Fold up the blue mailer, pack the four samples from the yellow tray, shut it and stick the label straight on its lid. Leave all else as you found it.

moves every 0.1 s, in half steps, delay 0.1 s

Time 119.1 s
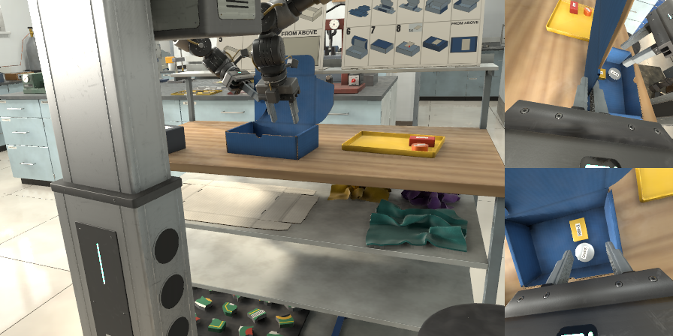C517 R522555550520592533586500449058e558461516 L504544592568556452445496417006e410468594

R630496465502526501500
R623504468504544501500
R616506474507558501500
R610508477507568501500
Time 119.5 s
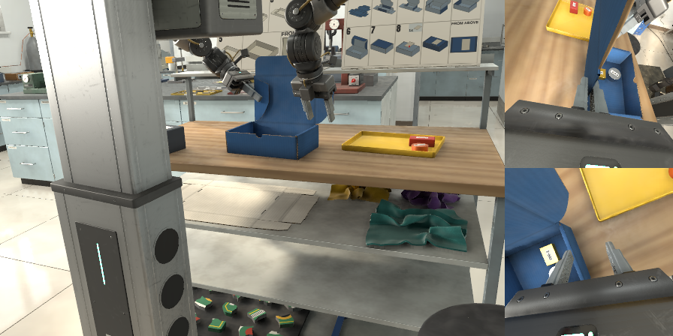C517 R547554543526591531573502432058e576458504 L504544592567556452445496417006e409468594

R608506480507568501500e527502471
R610504487507568501500e525498474
R618502496507568501500e525496474
R621502507507568501500
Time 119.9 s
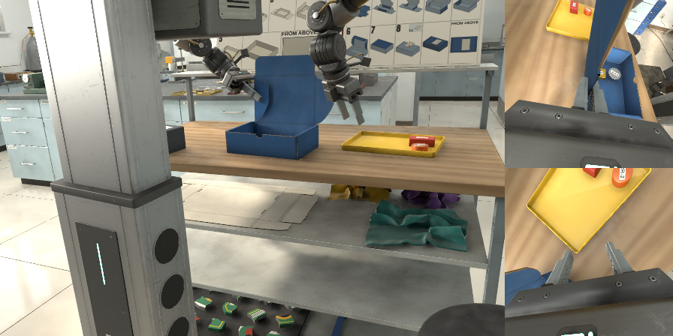C517 R573556540539590518528507404058e584459495 L504544592567556452445496417006e409468594

R624500517507564501500
R624498523508562499500
R626498527508562499500
R623506524507556501500
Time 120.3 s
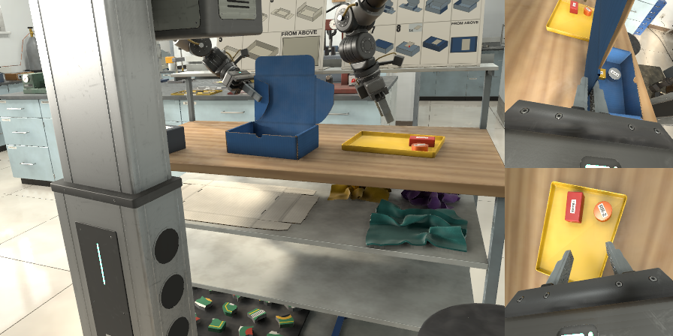C517 R595556543543590506489512401058e586460493 L504544592567556452445496417006e409468594

R614518525507548501500
R599538522506530499500
R577552520503514500500
R545540512
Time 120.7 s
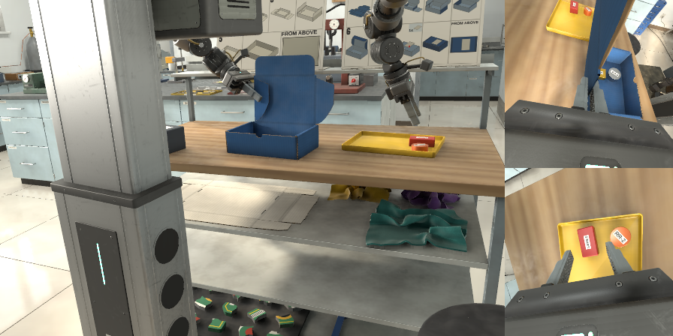C517 R616561547543590496461515409058e581466497 L504544592567556452445496417006e409468594

hold
hold
hold
hold
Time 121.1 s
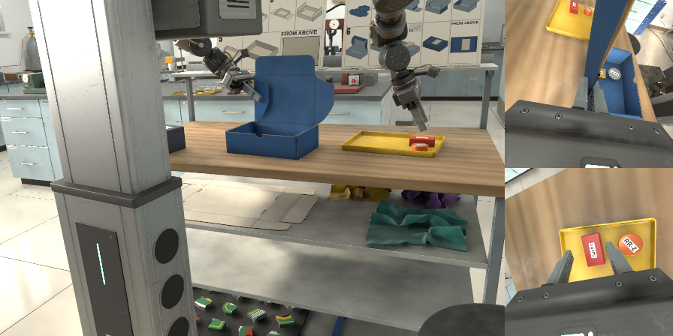C517 R620564548543590497460515410058e577471500 L504544592567556452445496417006e409468594

hold
hold
R499500502
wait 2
R500526500
R502552501
R500562500
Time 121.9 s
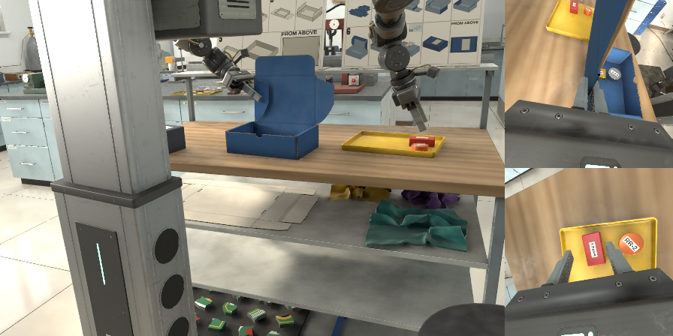C517 R620566549543590497461516409058e576472501 L504544592567556452445496417006e409468594

R502548501
R500526500
R500510500
hold
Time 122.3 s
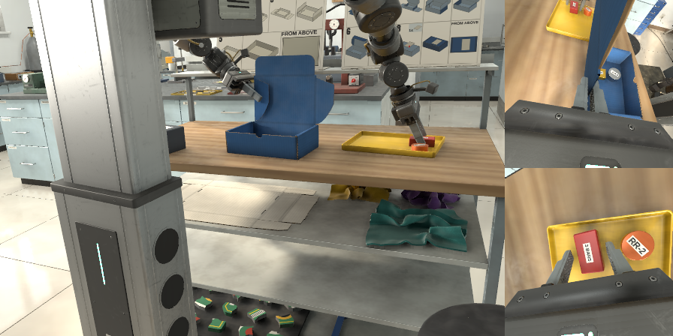C517 R620576549543590497461515409058e568482504 L504544592567556452445495417006e409468594

R500502500500500500472
R500500500
hold
hold
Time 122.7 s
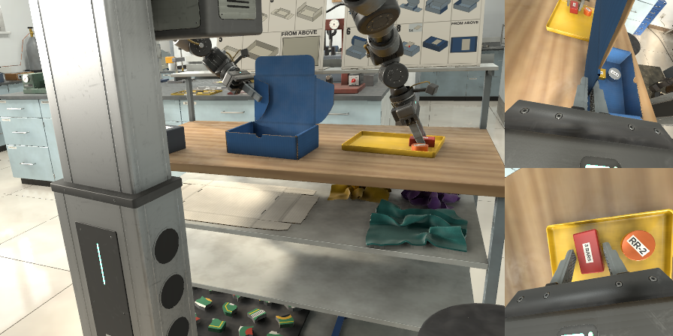C517 R620576549543590497461515409042e567482504 L504544592567556452445496417006e409468594

hold
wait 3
R501498498
hold
hold
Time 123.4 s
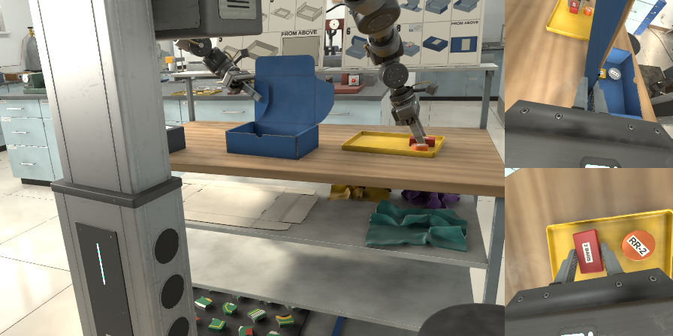C517 R620576549543590497461515409042e568482504 L504544592567556452445496417006e409468594

R499500502
hold
hold
R494460498
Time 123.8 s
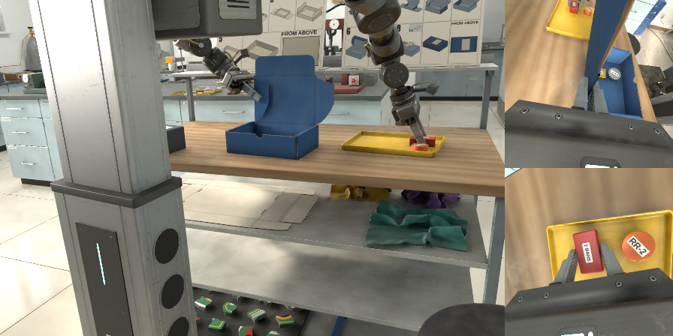C517 R620576549543590497461515409042e568482504 L504544592567556452445496417006e409468594

R483420496
R458392491500494500500
R429402482497488500500
R401426478496472499500
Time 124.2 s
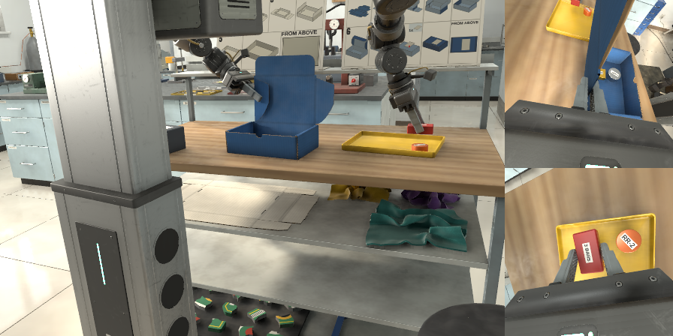C517 R616564548543590497462516409042e579470498 L504544592567556452445495417006e409468594

R380460475493454499500e532460472
R367486472491440498500e512464492
R364498473490434499500e498464509
R364502475490430499500e489478517
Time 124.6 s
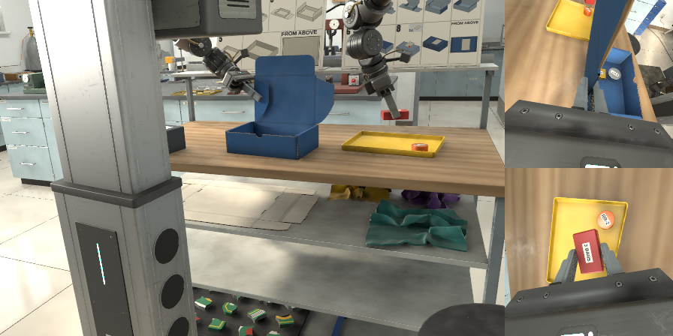C517 R594554543544590507489513401042e586460493 L504544592567556452445496417006e409468593

R362502481490428499500e479490525
R369500492490428499500
R376500506490426499500
R382500516490426499500
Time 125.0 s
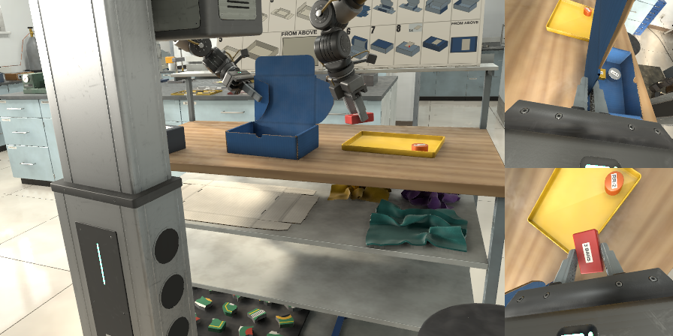C517 R568554540538590521536507407042e583457497 L504544592567556452445496417006e409468594

R386500522491426498500
R384498536493434499500e450496544
R378500552494444501500
R380500572497464500500
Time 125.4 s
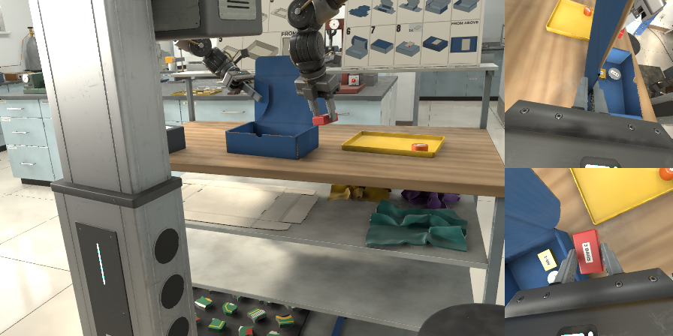C517 R545554544525592531577501436042e575457504 L504544592567556452445496417006e409468594

R390502582497484500500
R396500590
R399504593
R410524583
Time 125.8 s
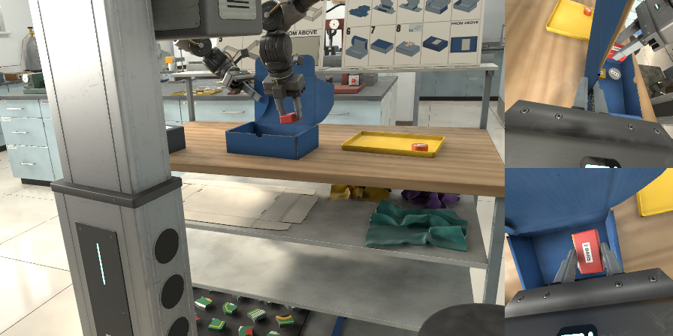C517 R522554560520592533586499449042e557459517 L504544592567556452445496417006e409468594

R427548569
R455580541
R483600517503500500500
R500588500
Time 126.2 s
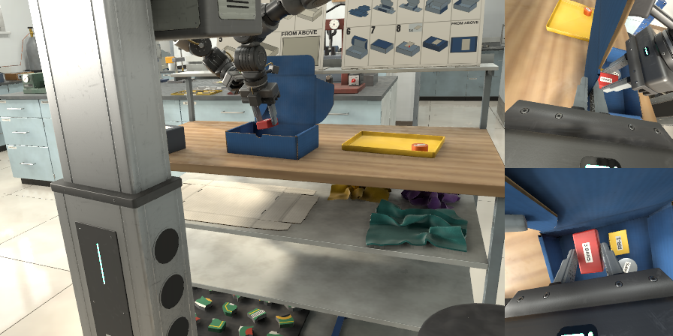C517 R507563574520593532586499449042e537467523 L504544592567556452445496417006e409468594

R504556498
R504526498
R503516497500500500514
R503512497500500500510
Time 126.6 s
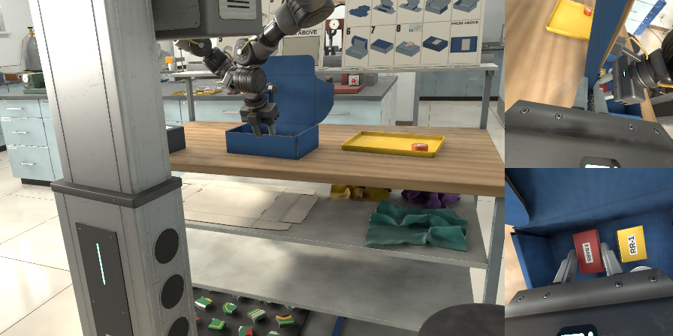C517 R506576575520592534586500449041e534477522 L504544592567556452445496417006e409468594

R501510498
hold
hold
hold
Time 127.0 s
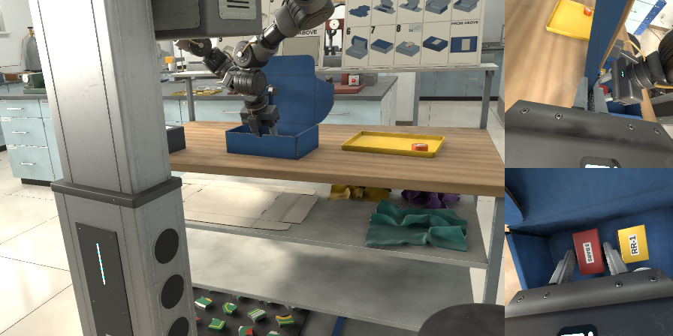C517 R507577574520592534586500449051e534478521 L504544592567556452445496417006e409468594

R501456498
R503412497500500500507
R511386493
R522398480
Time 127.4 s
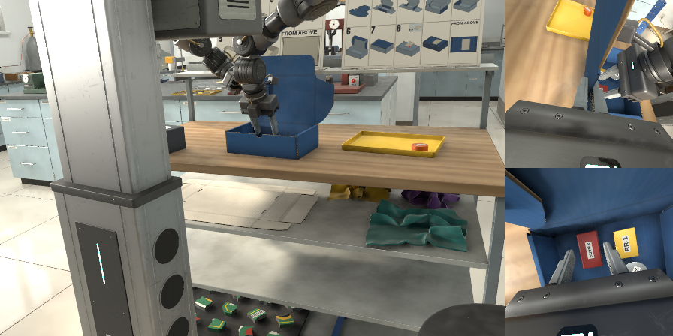C517 R507566574520592534586500449052e536472522 L504544592567556452445496417006e409468594

R553432453
R581468427e594464469
R600490411
R601496410
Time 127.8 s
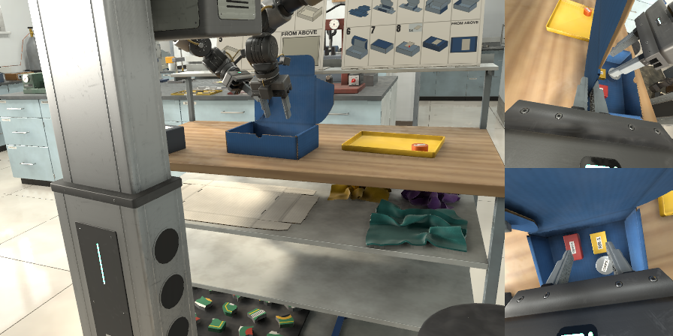C517 R518554564520592534586500449058e550461520 L504544592567556452445496417006e409468594

R604498412497502500500
R606498419
R616502436500506500500
R625504453500508500500
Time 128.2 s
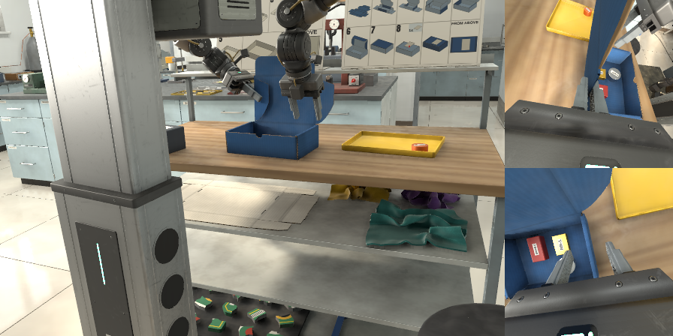C517 R539554547520592533586500449058e572459507 L504544592567556452445496417006e409468594

R631506468500510500500e583490410
R633506475500510500500e571486411
R634506477500510500500
R633506475500510500500
